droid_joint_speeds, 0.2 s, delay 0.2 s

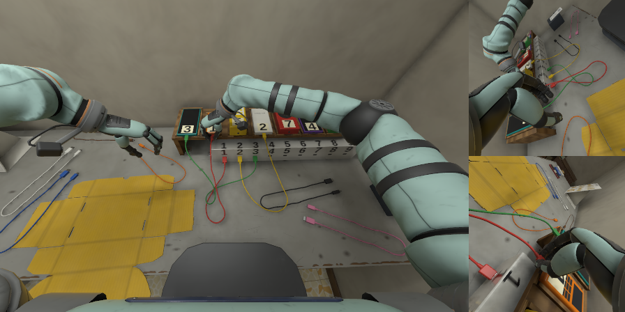R joints 86 29 -72 78 115 -62 -16, 503 78 127, 10 0 -100, -4 100 0, 6, tips 16 33 103, 18 53 105, 3 51 106. L joints 70 98 -57 130 134 -60 -10, 364 224 217, 0 0 -100, -33 94 0, 29, tips 13 -19 104, 19 -60 105, 5 -60 106. Torso joints 266. Base. Head 0 48. Camera 118 2 534, 59 0 -81, 0 -100 0

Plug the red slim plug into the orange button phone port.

[0.01, 0.03, -0.01, 0.08, -0.03, 0.02, 0.06, 1.00, 0.000, 0.000, 0.000, 0.000, 0.000, 0.000, 0.000, 0.000, 0.000, 0.00, 0.03, 0.01, 0.03, 0.00, 0.01, 0.00, 0.64, 0.000, 0.000, 0.000, 0.000, 0.000, 0.000, 0.000, 0.000, 0.000, 0.000, 0.000, 0.000, 0.00, 0.00, 0.00]
